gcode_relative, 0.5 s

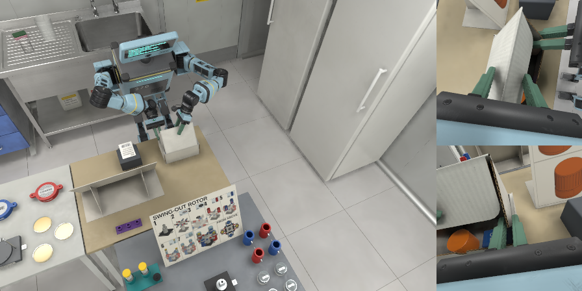R 544 -74 117, 91 -1 -41, -2 -100 0, 12. L 582 27 177, 21 -51 -83, -96 2 -26, 51. Base. Camera 1697 -305 1483, -55 30 -78, 43 90 5

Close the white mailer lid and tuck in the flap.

T1 G91 G1 X-26.1 Y-20.2 Z31.3 A-5.1 B2.8 C7.9 S28.1
T2 G91 G1 X-1.3 Y0.3 Z-1.3 A0.1 B-0.8 C-0.1 S50.9
